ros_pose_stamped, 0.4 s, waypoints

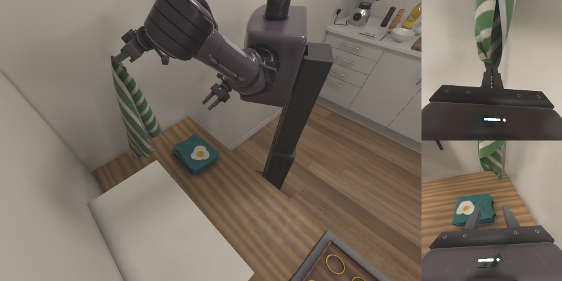R 326 -61 1034, 57 68 -47, 77 -64 0, 50. L 550 206 1395, 85 15 -50, -18 98 0, 2. Base. Camera 31 754 1725, 22 -62 -75, -95 -30 -3
right_pose: {position: {x: 0.3257, y: -0.0606, z: 1.0338}, orientation: {x: -0.776, y: -0.364, z: -0.467, w: 0.218}}
right_gripper: {position: 0.0501}
left_pose: {position: {x: 0.5504, y: 0.2058, z: 1.3948}, orientation: {x: -0.077, y: 0.863, z: 0.044, w: 0.498}}
left_gripper: {position: 0.0018}
base: {forward: 0.0000, left: 0.0000, turn_left: 0.000}

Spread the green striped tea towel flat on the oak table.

right_pose: {position: {x: 0.3267, y: -0.0604, z: 1.0334}, orientation: {x: -0.776, y: -0.364, z: -0.467, w: 0.218}}
left_pose: {position: {x: 0.5518, y: 0.2060, z: 1.3943}, orientation: {x: -0.076, y: 0.862, z: 0.044, w: 0.498}}
left_gripper: {position: 0.0000}
base: {forward: -0.0040, left: -0.0012, turn_left: 0.010}
